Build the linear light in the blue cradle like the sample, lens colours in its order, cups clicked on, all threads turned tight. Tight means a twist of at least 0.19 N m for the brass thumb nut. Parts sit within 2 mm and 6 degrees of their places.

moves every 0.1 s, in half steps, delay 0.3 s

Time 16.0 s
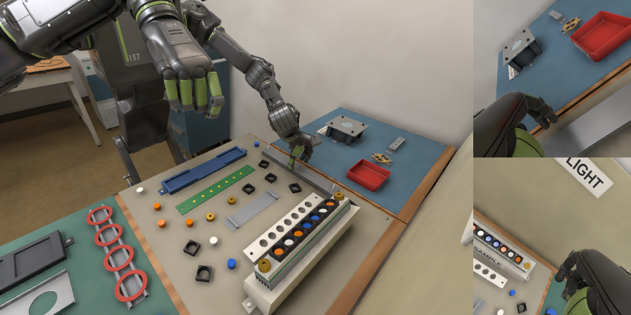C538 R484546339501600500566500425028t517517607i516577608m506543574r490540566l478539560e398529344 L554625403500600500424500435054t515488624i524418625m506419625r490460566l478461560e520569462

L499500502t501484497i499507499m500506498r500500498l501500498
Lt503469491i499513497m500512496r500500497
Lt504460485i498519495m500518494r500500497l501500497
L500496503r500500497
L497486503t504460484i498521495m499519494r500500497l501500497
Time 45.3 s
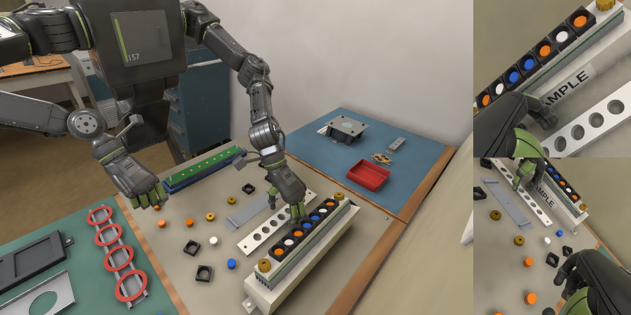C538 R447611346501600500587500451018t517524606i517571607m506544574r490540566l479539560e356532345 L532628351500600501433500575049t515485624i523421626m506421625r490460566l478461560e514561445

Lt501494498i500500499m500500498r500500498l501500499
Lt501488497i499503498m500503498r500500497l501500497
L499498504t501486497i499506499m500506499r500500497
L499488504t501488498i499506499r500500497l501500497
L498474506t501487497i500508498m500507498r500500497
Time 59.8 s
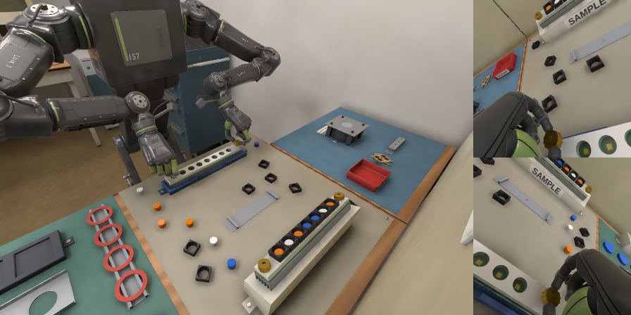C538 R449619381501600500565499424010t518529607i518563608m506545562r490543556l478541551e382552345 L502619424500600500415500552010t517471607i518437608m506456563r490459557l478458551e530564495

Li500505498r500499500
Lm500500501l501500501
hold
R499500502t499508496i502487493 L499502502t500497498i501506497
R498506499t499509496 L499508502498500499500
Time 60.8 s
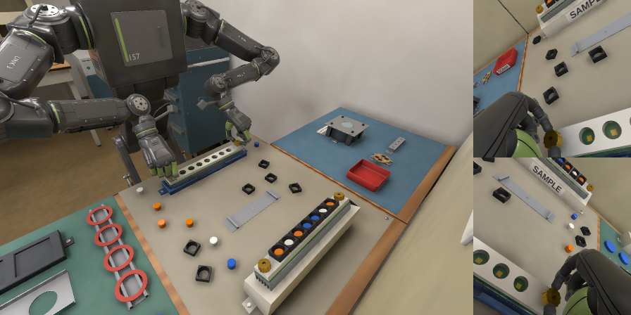C538 R449621381501600500565499424010t517529607i518563609m506545562r490543556l478541551e381552346 L502622427501600500415501552010t517471607i518436608m506455563r490457556l479458551e530565498

R499502502502520501500i500499500 L500500500500520500500
R499502502502548501500t500501500i500499500e542524512 L500500500500548500500t500497499i501506498
R497502503500586500500e588518520 L500500500500586500500t500496498i502508497
R497500503499608502500e614500523 L502500501500608500500t500494497i502509496
R499500502499606502500i500498500e608480524 L502500501499606502500t500493497i502510496
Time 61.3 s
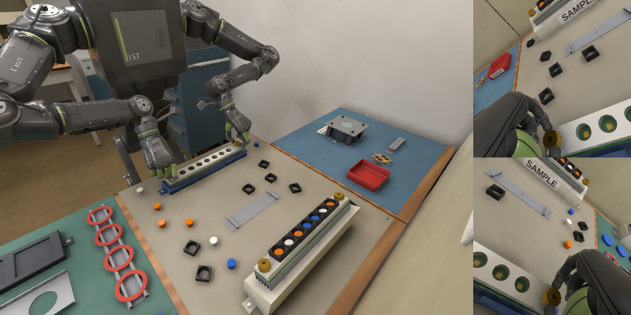C538 R449622381501600500556500417011t517528607i517564609m506545562r490543556l478541551e383554346 L502623427501600500421500561011t518471606i518436608m506455563r490457556l479458551e530564500

R499500502497598500500t500501499e588476522 L499500502499598502500
R499498502497580500500i500497499e565476519 L499500502498580499500m500500499l500500499
R499496502499566502500e547476513 L499500502497564500500
R499498502499558502500t501502499e536474510 L499500502499558502500
R499498502500556500500i501497499e532472509 L499500502500556500500
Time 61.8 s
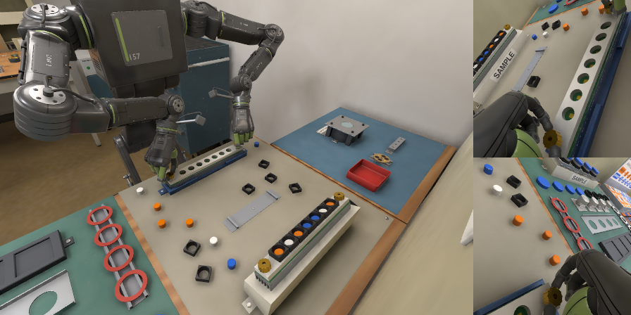C538 R449623381501600499470500405011t516528607i517564609m506545562r490543556l478541551e407554352 L502623426500600500500500600011t518471606i519436608m506455563r490457556l479458551e534547513

R499498502500552500500i501496499e525472505 L499500502498552499500
R499498502500548500500e520474504 L500500500498546499500e511462457
R499498502500544500500e513484503 L502500501501544498500t500495498i501509496e504494477
R499498502500542500500t501503499 L500500500501544498500e499524492
R498498499502544501500i500496498e496504499 L498500499500546500500
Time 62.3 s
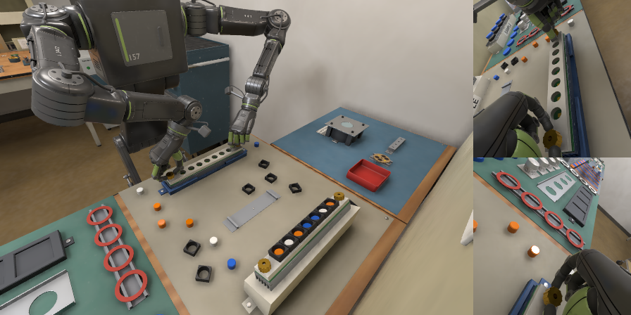C538 R449623382500600498426499433011t517528607i518564609m506545562r490543556l478541551e417547355 L502623426500600499550501587010t518471606i519436608m506455562r490457556l478458551e538534506

R498498499500560500500t501503499e497494497 L497500500499560502500e495552490
R500498500498586499500 L497500500500588500500
R500498500500604500500i500495498 L497500500500608500500
R498498499500616500500 L496500499500618500500
R500498497498618499500e444514476 L496500499500620500500
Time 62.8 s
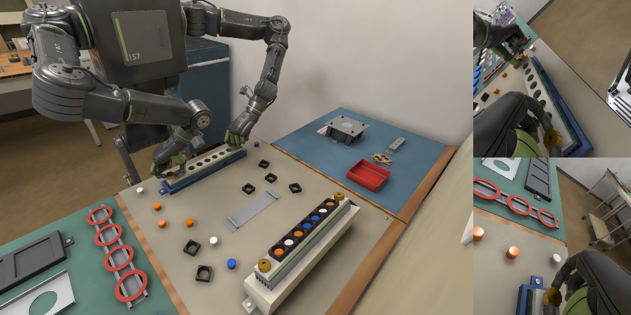C538 R449623382499600498403499476011t517528607i517564609m506545562r490543556l478541551e418545355 L501623426499600499585501553010t518471606i518436608m506455562r490457556l478458551e538539502

R500498497498618499500t501504499 L497500500500620500500
R498498499500618497500e414520475 L497500500500620500500e477502397
R500498497498618499500i501494498 L497500500500620500500
R500498497498618499500 L497500500498622499500e471490413
R500500497498618499500i501494497 L497500500500620497500e472478421
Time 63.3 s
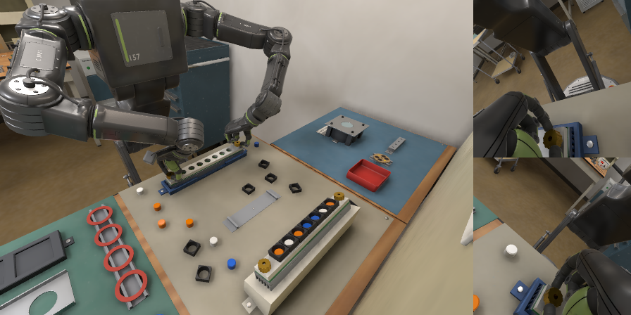C538 R450623382498600499433499575010t517529607i517564609m506545562r490543556l478541551e405549350 L501623426498600499586501450010t518471606i518436608m506455562r490457556l478458551e536545479

R498498496500594497500t500495499i500502497m500499502r500499502l500499501 L497500500500594497500t499497499i500505498
R498498496t499494500i499503497m500499506r500498504l500499503 L498500499t500499500i500501500
R501498498498484499500t499494500i499503497m500500507r500497505l500499503 L500500500500486500500t500502500i500498500e500500500
R503498503500428500500t499498500i499502498m500500506r500499506l501499505 L503500500500430500500t499505501i500496500
R503498505500392500500m500500506 L503500500502394501500t499506500i500496500
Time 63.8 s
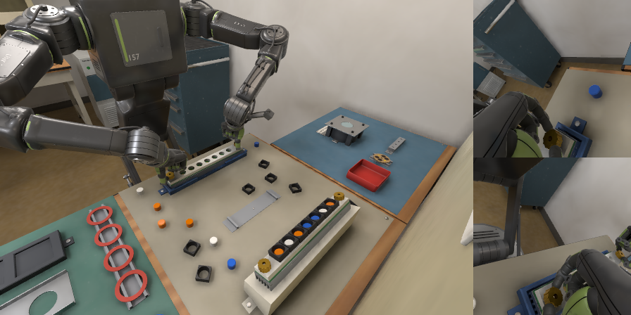C538 R449623381498600501524499597013t518527606i517566608m506544564r490543557l478541552e379551345 L500623427499600500508500400011t518471607i518436608m506455562r490457556l478458551e530541459

R499498507500380500500t500501500r500501503l500500503 L502500501502384501500t500503500e526508572
R496498507500380500500i499501501m500500503r500500502l500500502 L500498503500384500500
R496496505500380500500i499501502l500500502 L500496503500382500500i500499500m500501503r500501502l500501502
R495498503500382500500i500500502r500499501 L499496504500382500500t499500500m500501506r500503504l500501503e520496601
R496498502500380500500i500500501r500499501 L499498502500380500500i499499500m500500507r500502506l501502506
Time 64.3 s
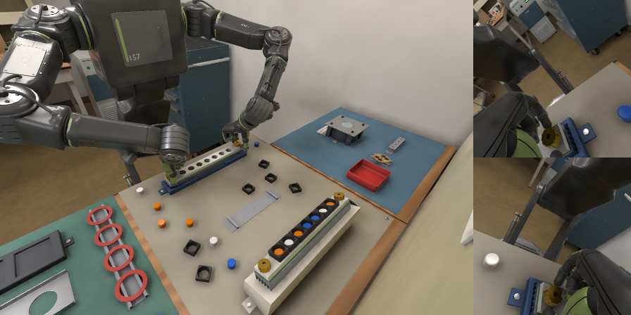C538 R450623381499600500448499585018t516524607i517569606m506544573r490541564l478540557e395551347 L501623426499600500575501434019t518477607i518431608m506455562r490457556l478458551e534543469

R496498502500384500500e567458523 L499498502499386502500i499500499m500500506r500501504l500501504
R497498500500390500500 L499496502499392502500m500500506l500500502
R496498499500400500500 L499496502500400500500r500500502l500500502e500474565
R494500500500420500500 L496498502500420500500r500500502
R496498499500438500500 L494496500498438499500r500500502
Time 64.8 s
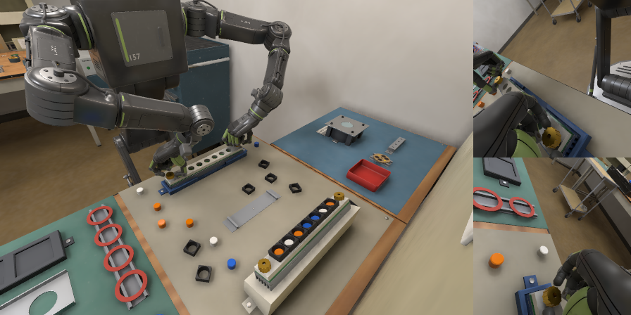C538 R450623382500600499400500493018t517524607i517570608m506544574r490540566l478540559e415546354 L502623426499600500593501537018t517476607i517430608m506456571r490460562l478460556e538542495

R496498499500446500500 L494496500500446500500r500500502l500500502e495500530
R497498500500448500500l500499501 L496496502499446502500r500500502e489524538
R499500502500444500500 L496500502500442500500l501500501e483548545
R497500500500438500500 L497500503500436500500l501501501
R496498499500436500500 L500496500500434500500
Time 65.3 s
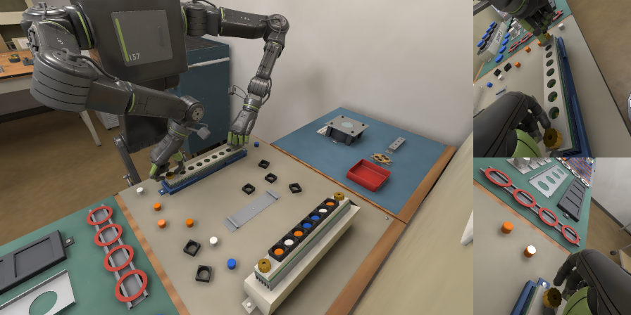C538 R449623381500600499427499432018t517524607i517570608m506544574r490540566l478540559e420540356 L502623426500600500550500586018t517477607i517430607m506456574r490460565l478460559e537538507

R496498499500432500500e480496486 L498496499500430500500
R497498497502420501500e464508480 L498498499501418498500
R497500497503408500500 L498498499500406497500
R498498499501396498500 L498496499498394499500
R498498499501388498500t500502500i500498500e439460470 L497498500500388500500t500497499i500502500
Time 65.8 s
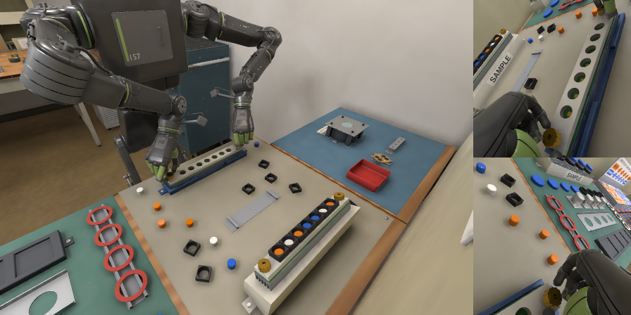C538 R449623382500600499479499402018t517524607i517570608m506544574r490540566l478539560e420536355 L502623427500600500491500600018t517477607i517430607m506456574r490460566l479461560e533550516

R497498500501412498500t501505500i501495500e421492467 L496498502501410498500t501495499i501505500
R497498500501452498500e434510476 L496498499501450498500t501495500
R499498502498480499500i501495500 L497500500501478498500i500505500
R502498501498494499500i500497500e487504494 Lt500502500i499500500
R502498501500508500500t500499499i500498499l501500499 L500500503501510498500t500499499i500503499m500500499r500500499l500500499
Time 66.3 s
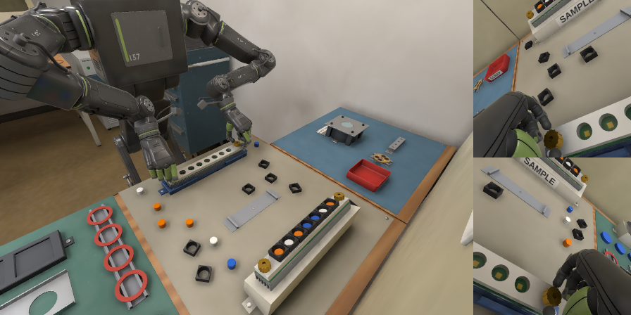C538 R449623381500600500561500421013t517527607i518567608m506544574r490540566l478539560e406530347 L502623427500600499418501557013t517473606i517433607m506456574r490460566l479461560e527569504

R499498502500524500500t500503497i501494497m500500498r500501498l501501498 L500500500500526500500t500494497i501506497m500500497r500500497l500500497
R499498502500558500500t501508496i502491495m500500497r500500497l501500497 L500498500500556500500t501490496i502509495l501500497
R499498502498594499500t501509497m500500497l501500497e547552522 L500498500500592500500i501507497m500500497r500500497
R500498503498606499500t501511497i501489496m500500497r500500497 L500498500500606500500t501489496i502510496m500500497r500500497l501499497
R500498503497602500500m500500497r500500497l500500497e543544526 L499498502500602500500m500500497
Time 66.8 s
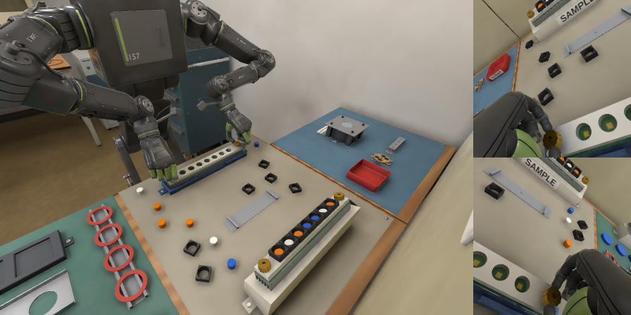C538 R449623381501600500555500416010t517528606i518564607m506544573r490540565l479539559e402533346 L502623427501600500423501563011t517472606i518437607m506456572r490460564l479461558e527569504

R499498502499594502500t502510496i502489495m500500497e546516526 L497500500500594500500m500500497r500500497l500500498
R499500502500578500500t502509496m500500497r499500497l500500498e544490522 L497500500499578502500m500500497r500500497l500500498
R500500500500566500500t502508497i502491496m500500497l500501498e534484516 L497500500499566502500
R500498500498562499500t502507497i501492496m500500497r500501497 L497500500500560500500t499491496m500500497r500499498l500499498
R500498500498560499500t502506497m500500497r500501498l500501498 L497500500500558500500
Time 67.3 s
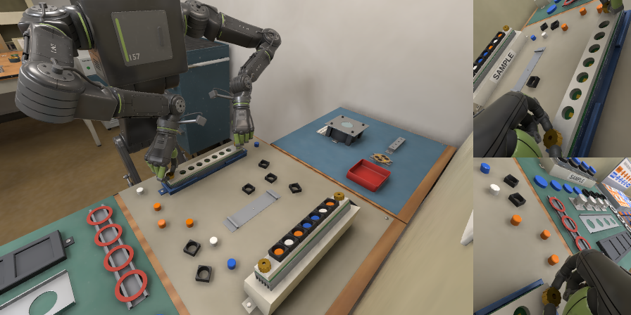C538 R449623382500600499469499405009t517529606i518564608m506544568r491540560l479539554e414544352 L502623427501600500501500600010t519471606i518436607m506456567r490460560l479461554e532551516

R500500500500558500500 L498500499500558500500
R500500500500558500500t501505498i501493497m500501498r500501499l500501499e499510502 L500500500498558499500m500499499r499499499l500499499
R501498498500556500500e506494502 L500500500498556499500
R500498497498560499500r500501499l500501499 L497500500500562500500t499492497i501510496m500499499r500499499l500499499e502518470
R500500497498578499500r499501499e494496495 L497500500500580500500r500499499
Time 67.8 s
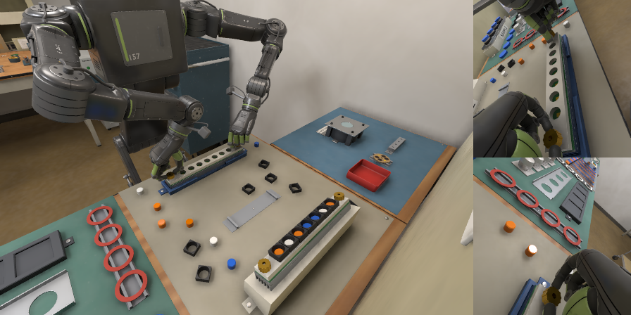C538 R449623382500600499423499436010t517529606i518564608m506544564r490541557l478540552e418545355 L502623426500600499554501584010t518471606i518436607m506456564r490459558l479460552e536542510

R500500497500598500500t501504498r499502499e485496490 L497500500500598500500
R500500497500610500500 L497500500501610498500t500493497r500499499
R500500497498616499500 L497500500500618497500
R500500497498618499500 L497500500498620499500i502509496
R498500496498620499500 L497500500500620500500
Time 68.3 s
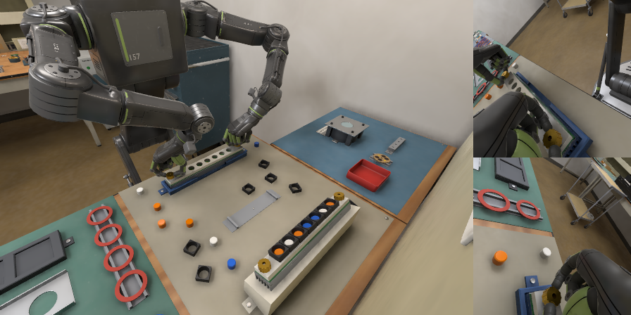C538 R449623382499600499400499504010t517529606i518564608m506545563r490543556l478542551e417544354 L501623426499600499596502526010t518471606i518436608m506455563r490458556l478458551e537545499

R498500496498620499500 L497500503501622498500e477500397
R498500496498618499500 L497500503500620497500e477484407
R497500495498620499500 L499500502500622497500
R497500495498618499500 L499500502500618497500e474482428
R497498495500580500500 L500498500500578497500
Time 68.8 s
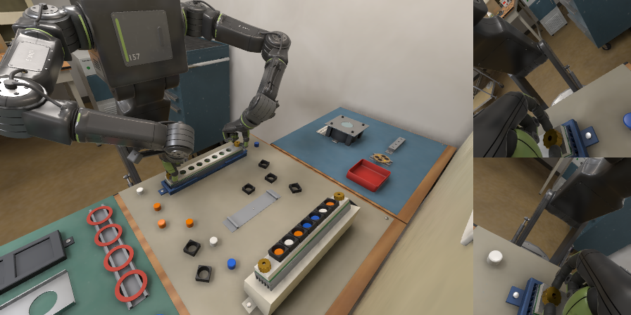C538 R450623382498600500458499591010t517529606i518564608m506545563r490543556l478542551e399549348 L501623426497600499567501426010t518471606i518436608m506455563r490457556l478458551e534547473

R497498497501534498500t501505498i502492496 L500498500500532497500
hold
R498498499498500499500i501492496
Rt501504499i501493497 Lt500494497i501508496
R497498500497496497500t500502500i500497499 L502498501498496499500t500498499i500503499
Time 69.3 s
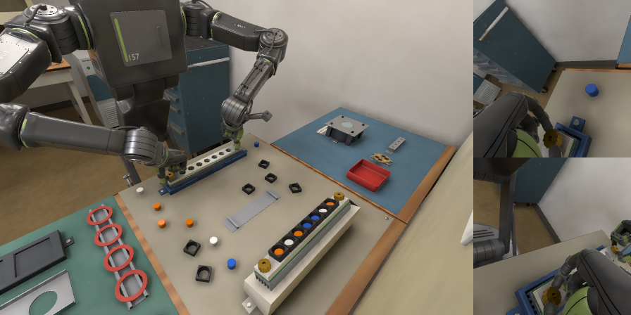C538 R450623381498600502527499596010t517529606i518564608m506545563r490543556l478542551e379549344 L500623427499600501504501400010t518471606i518436608m506455563r490457556l478458551e530543459

R497498503497488497500t500499500i501501500 L500498503500488497500t500501500i500499500
R497498503498452496500t500497500i500503500 L500498503500452497500t500503500i500497500
R499498504500410497500t500495501i500505500 L500498503500410500500t500505501i500495500
R502498504500388500500t499495500i499505499m500499504r500498504l500499503 L502500501499388502500t500504500e522512561
R500498506499382502500i499503499m500499506r500499503 L502500501499382502500m500501502r500501502l500501501
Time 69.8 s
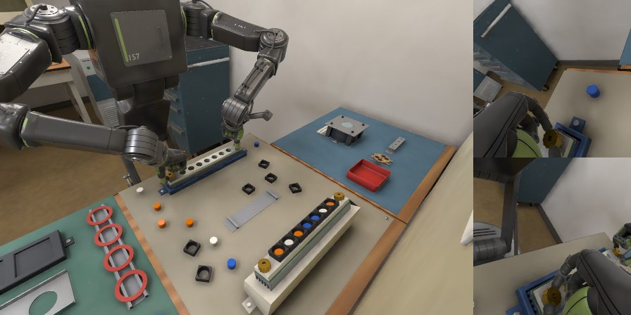C538 R449623381500600500519500598011t517529607i518566609m506545563r490543556l478542551e379549344 L500623426500600501512501401012t517472607i518435608m506455563r490457556l478458551e530544459

R499498504500382500500t500499499m500500507r500498507l501498506 L502498501499382502500m500501506r500501504l500501504
R496498505500380500500m500500506r500500504 L499498504499382502500i499500500m500502507r500503504l500501503e521500596
R495498503498380499500m500500505r500500504l500500503 L497496503500380500500m500501507r500501506l501501505
R494498500498382499500i500499500r500500502l500500502 L499496502500382500500m500500505l500500503
R496498499499386502500m500500502r500500502 L500498500499388502500m500500504r500501503l500500503e502490596
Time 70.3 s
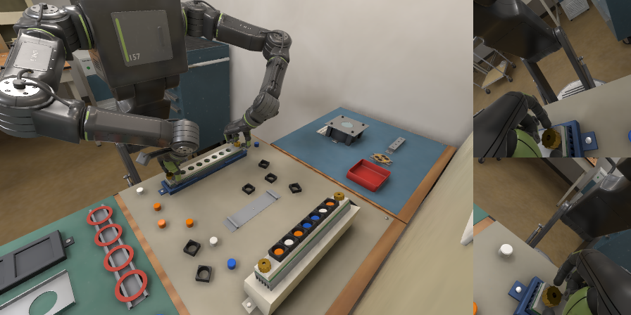C538 R450623382501600501425500566019t517523606i517571607m506544569r490541561l478540556e402549349 L501623426499600500592501461018t517476607i518430608m506456567r490459559l478459553e535547477

R497498500499396502500 L499498502499396502500r500500502
R497498500500408500500r500499501l501500501 L497496500497406500500m500500501r500500502l500500501
R496500499500422500500r500499501 L496496502497422500500l501501502
R496500499500436500500 L496496502500436500500
R497498500500442500500r500500501 L494498500500440500500e493506530
